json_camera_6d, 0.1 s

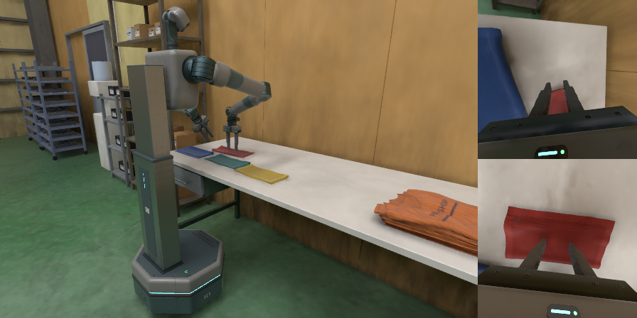R -46 -79 2012, 1 96 29, 78 18 -60, 59. L -213 -158 2089, 43 65 63, 58 -73 36, 32. Base. Camera 1356, -1 -96 -30
{"right": {"position": [-0.046, -0.079, 2.012], "rotation": [0.621, -0.234, 0.748, 0.784, 0.177, -0.595], "gripper": 0.059}, "left": {"position": [-0.213, -0.158, 2.089], "rotation": [-0.692, -0.208, 0.691, 0.580, -0.730, 0.360], "gripper": 0.032}, "base": [0.000, 0.000, 0.000]}

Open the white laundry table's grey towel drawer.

{"right": {"position": [-0.046, -0.073, 2.013], "rotation": [0.621, -0.234, 0.748, 0.784, 0.177, -0.595], "gripper": 0.059}, "left": {"position": [-0.213, -0.158, 2.089], "rotation": [-0.691, -0.209, 0.692, 0.581, -0.730, 0.360], "gripper": 0.032}, "base": [0.000, 0.000, 0.000]}
